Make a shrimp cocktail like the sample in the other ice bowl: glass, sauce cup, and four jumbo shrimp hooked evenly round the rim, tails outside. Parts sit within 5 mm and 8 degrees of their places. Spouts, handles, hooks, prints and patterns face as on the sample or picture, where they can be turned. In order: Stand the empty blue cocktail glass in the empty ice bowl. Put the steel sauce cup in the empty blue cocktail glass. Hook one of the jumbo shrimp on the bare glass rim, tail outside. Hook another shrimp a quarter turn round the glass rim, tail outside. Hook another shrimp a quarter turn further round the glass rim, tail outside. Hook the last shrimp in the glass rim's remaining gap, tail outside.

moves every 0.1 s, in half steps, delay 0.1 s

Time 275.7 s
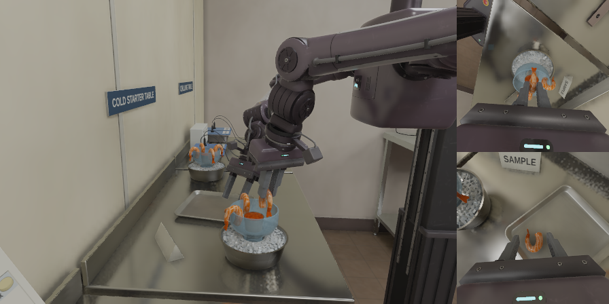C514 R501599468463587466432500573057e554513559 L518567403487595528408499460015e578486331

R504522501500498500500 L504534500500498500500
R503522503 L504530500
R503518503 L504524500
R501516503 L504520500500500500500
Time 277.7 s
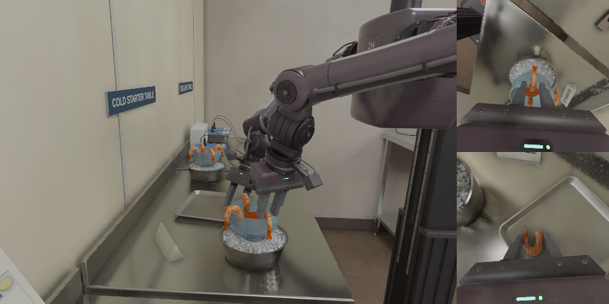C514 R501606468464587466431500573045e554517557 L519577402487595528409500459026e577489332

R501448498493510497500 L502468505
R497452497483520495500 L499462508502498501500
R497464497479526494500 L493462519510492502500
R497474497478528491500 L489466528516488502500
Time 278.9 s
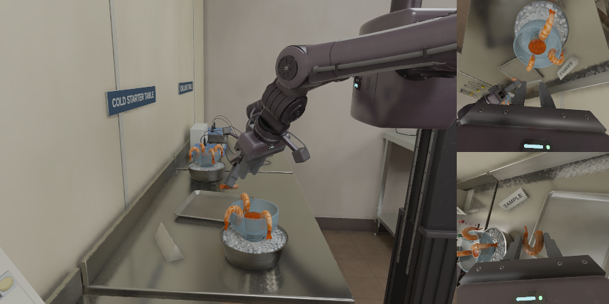C514 R497585464454575453481543588044e561517564 L507559421473582551421511440026e577488331

R491474494478528491500 L470478553520484504500e473500509
R490474492478530491500 L471478551520484504500e475504509
R490472492477530493500 L472478549520486504500e474504511
R490474492477528493500 L474480548520486504500e475506514
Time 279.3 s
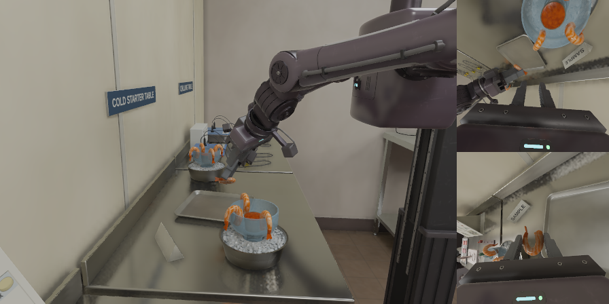C514 R494579462448570452504558581044e563519565 L500554432465573559428519433026e572487334

R490472494477528493500 L476480544518484503500e474506511
R490472492477528493500 L478482539516486502500e476504512
R490474492477528493500 L483486532516488504500
R490476494478528491500 L487486527514488503500
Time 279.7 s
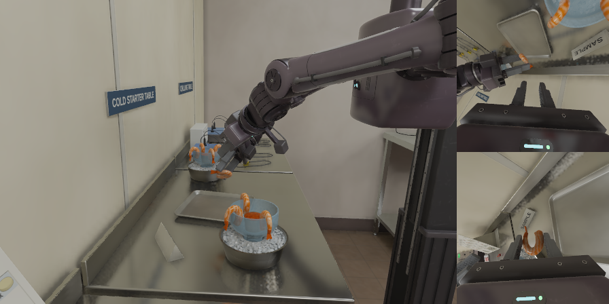C514 R491573460441565452524571566044e564522565 L494551441457564564435527429026e567488336

R490474494478528491500e495508491 L490488520512490503500
R490474492477530493500 L491490516510492502500
R492476493477530493500 L495492513508494501500
R491476494477528493500 L498494510506496502500
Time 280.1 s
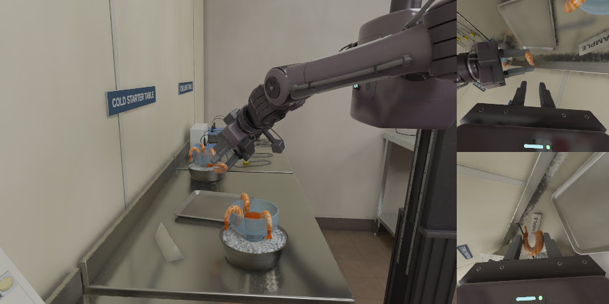C514 R489568458435561455542578546044e564524563 L492548445451558565440532427026e565490337

R491476496477528493500 L500496506504498501500
R493478495478528491500 L500496504504498501500
R491478494478530491500
R491480494477530493500
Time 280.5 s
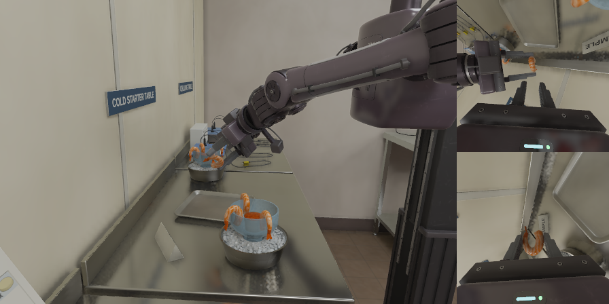C514 R486563457430558459555581521044e565528560 L491548446449555566441534427026e565491337

R493482497479528494500
R494482498480526492500
R496484500480526492500
R497488501483522495500
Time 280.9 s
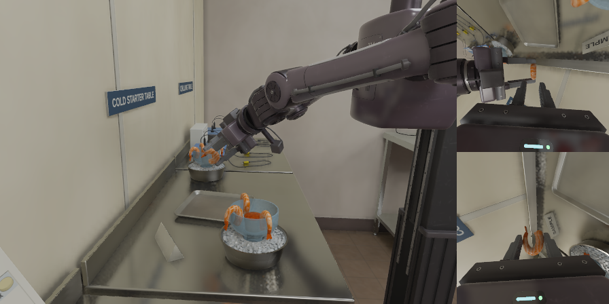C514 R484559456425557465562579495044e565533556 L491548446449555566441534427026e565491337

R497490501486518497500
R500492500489514496500
R502494501493510497500
R502496501496506500500
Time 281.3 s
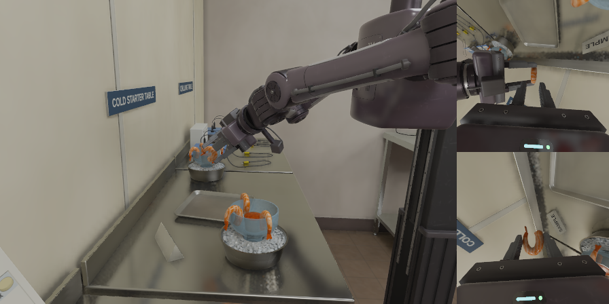C514 R484558456423556470563575480044e565536553 L491548446449555566441534427026e565491337

R502496501
R501496503500500500500
hold
hold
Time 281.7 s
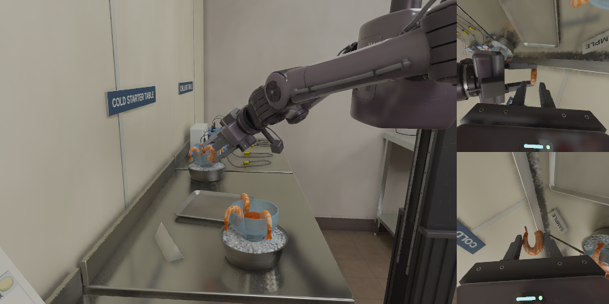C514 R483557456423556470562575478044e565536552 L491548446449555566441534427026e565491337

L497502507
L493508512
L489512517
L487514521
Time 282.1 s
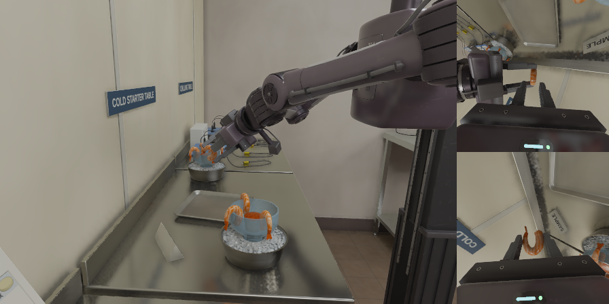C514 R483557456423556470563575478044e565536552 L489549447449555566441534427026e563491338

L488514519
L491510516
L495508513
L496506509
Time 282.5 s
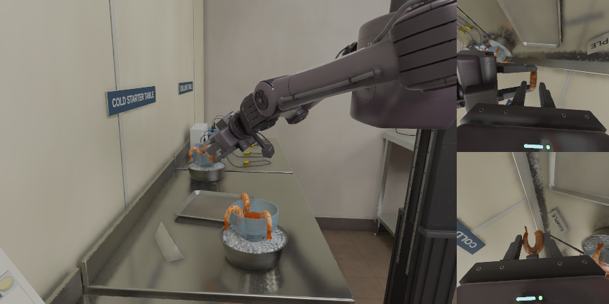C514 R483557456423556470563575478044e565536552 L486552451449555566441534427026e559493341

L498504506
L500502504
hold
hold
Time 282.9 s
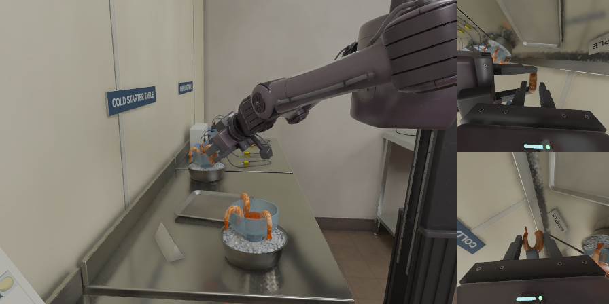C514 R483557456423556470563575478044e565536552 L486553452449555566441534427026e557493342

L502498501502500501488
hold
hold
hold
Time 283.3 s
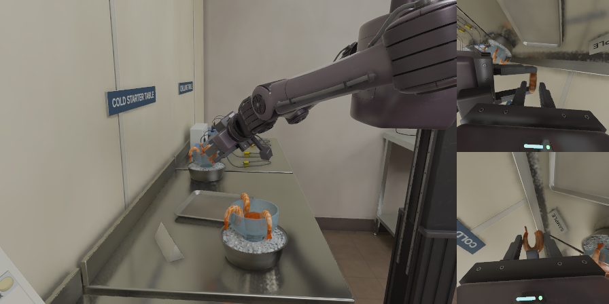C514 R483557456423556470563575478044e565536552 L485553452449554567441535427026e557494342

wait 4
R504500501500500500511
hold
hold
hold
R504498501
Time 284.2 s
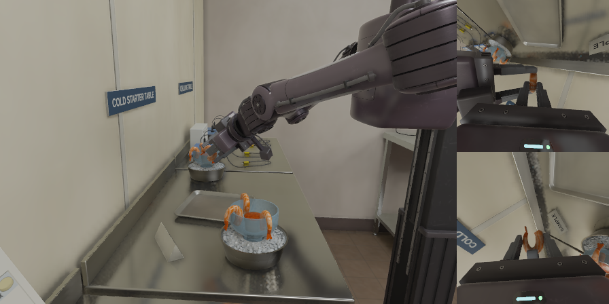C514 R483558456423556470563575478044e565536552 L486553452449554567441535427015e557494342

hold
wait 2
R504498501
R507494503
R512492507
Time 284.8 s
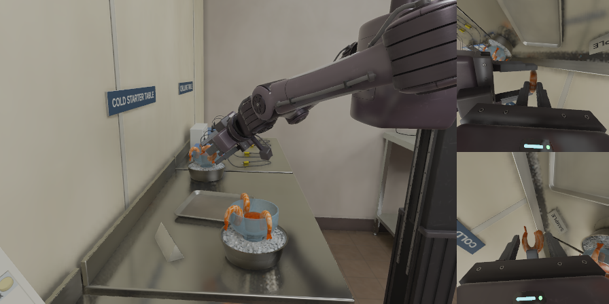C514 R483557456423556470563575478055e565536552 L485553452449554567441535427015e557494342

R516488509
R522484509 L506498502497504501500
R528482511500500500515 L508498501495508502500
R532480513e510498513 L510500497494514504500e497488501
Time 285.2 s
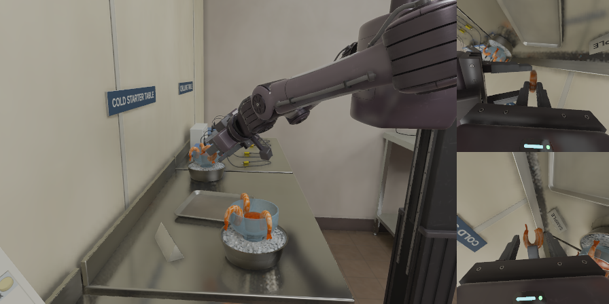C514 R487555457423556470563575478055e567537554 L486553452450555567440534427015e557493342

R536482517504496501500e514498514 L515502495491522505500
R539492522510492502500e518496520 L518502492488528508500
R542506525514490501500e519492527 L521504491486530509500
R542516530518488503500 L523504490486532509500
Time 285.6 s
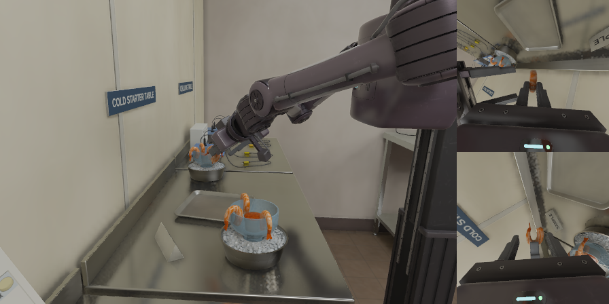C514 R494552460423556470563576482065e570536557 L488554451458557571428527436015e558491342

R540526533518486503500 L526504489486534507500
R540532535518486503500 L525504486486534507500
R538534535518488503500 L525504486484532509500
R535534531516488504500 L526504484484532509500
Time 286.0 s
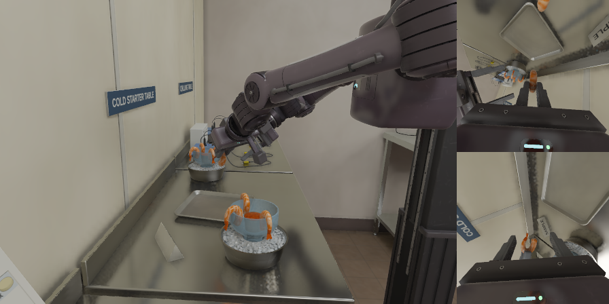C514 R502557467425559470562579499070e575530567 L493555448472563573413515454015e558489341

R532532528514488503500 L527506485486534507500
R526528526514490503500 L528506483486534507500
R520522519512492503500 L529506481486532509500
R517518516510494502500 L529504481486532509500
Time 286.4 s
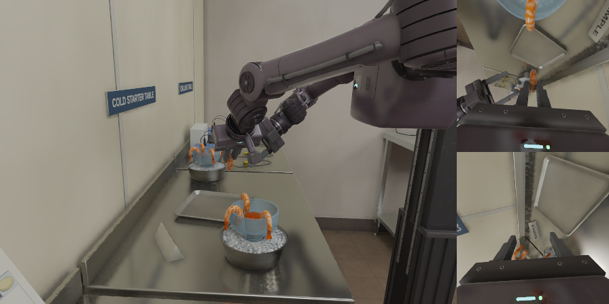C514 R509564474426560471559579513070e580524574 L499556444487570571403506476015e558486342

R514512512508494501500 L529506481486532509500e489478511
R513508510506494500500 L527506481486534509500
R510506506504496501500 L530504480486534507500
R507504503504498501500 L530506480486532507500
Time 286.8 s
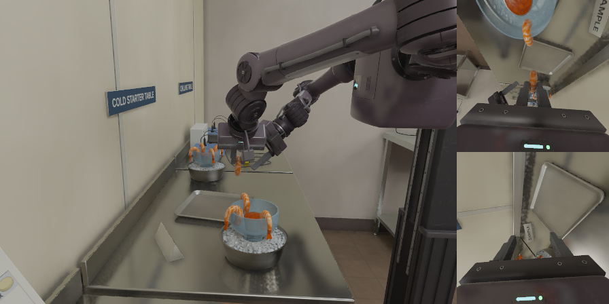C514 R511567476427562471558579522070e582521577 L504558440498576564400497501015e557482343

R506502502 L528506479486532509500
L528506479484534509500
L528504479484534509500
L528504479486532507500
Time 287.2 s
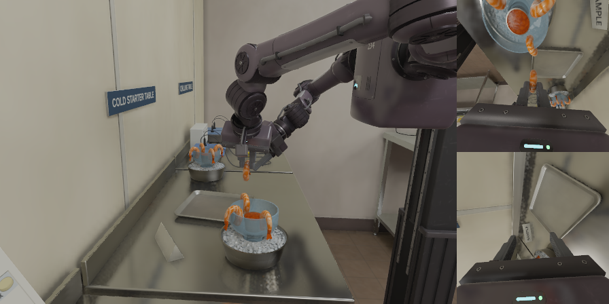C514 R512568477427562471557579523070e583521577 L510559435508583555404492527015e555478345

L528504479486532507500
L526506478486532509500
L523506479486534509500e486474520
L523504479486534509500
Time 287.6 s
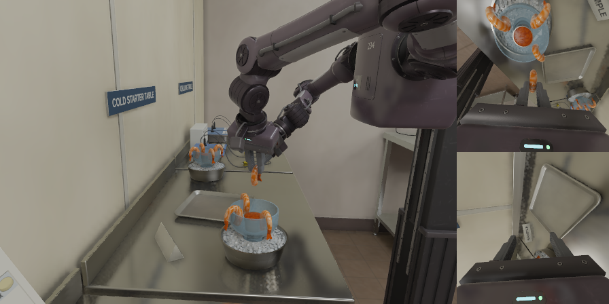C514 R512568477427562471557579523070e583521577 L516561431515589542414491550015e553475347

L523504479484532509500
L523504481486532507500
L520504482486532507500
L519504480486532509500
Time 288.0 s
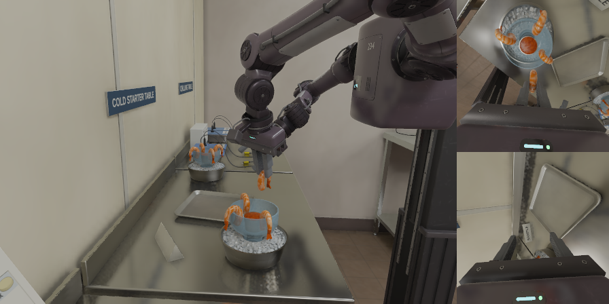C514 R512568477427562471557579523070e583521577 L520562426518594528430492571015e551470350

L518502481486532509500
L514502486486528507500
L513500488489526506500
L510500491491520505500
